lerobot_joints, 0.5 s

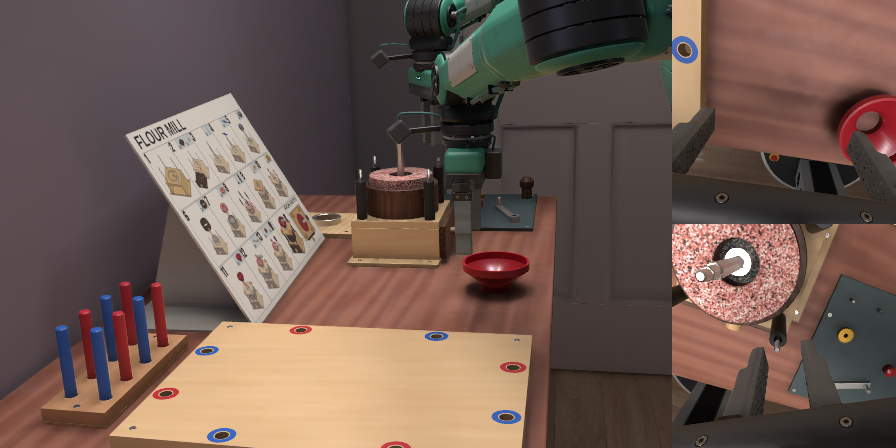R joints 99 37 -100 111 -85 83 -135, 524 -124 991, 0 0 -100, 49 -87 0, 28. L joints 99 59 -112 130 -96 76 -109, 428 249 925, 0 0 -100, -1 -100 0, 110. Torso joints 638. Base. Camera 317 1379 1253, 24 -93 -26, -97 -24 -6
{"right_j1.pos": 98.8, "right_j2.pos": 36.5, "right_j3.pos": -100.2, "right_j4.pos": 111.4, "right_j5.pos": -85.5, "right_j6.pos": 82.9, "right_j7.pos": -135.3, "right_grip.pos": 25, "left_j1.pos": 99.0, "left_j2.pos": 58.7, "left_j3.pos": -111.9, "left_j4.pos": 130.4, "left_j5.pos": -95.7, "left_j6.pos": 76.2, "left_j7.pos": -109.1, "left_grip.pos": 100, "t1.pos": 638.0, "forward.pos": 0.0, "left.pos": 0.0, "turn_left.pos": 0.0}

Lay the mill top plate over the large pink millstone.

{"right_j1.pos": 96.4, "right_j2.pos": 34.8, "right_j3.pos": -102.2, "right_j4.pos": 93.3, "right_j5.pos": -85.3, "right_j6.pos": 81.4, "right_j7.pos": -135.0, "right_grip.pos": 25, "left_j1.pos": 98.9, "left_j2.pos": 58.7, "left_j3.pos": -111.9, "left_j4.pos": 130.4, "left_j5.pos": -95.8, "left_j6.pos": 76.2, "left_j7.pos": -109.1, "left_grip.pos": 100, "t1.pos": 638.5, "forward.pos": 0.1, "left.pos": 0.0, "turn_left.pos": 0.0}
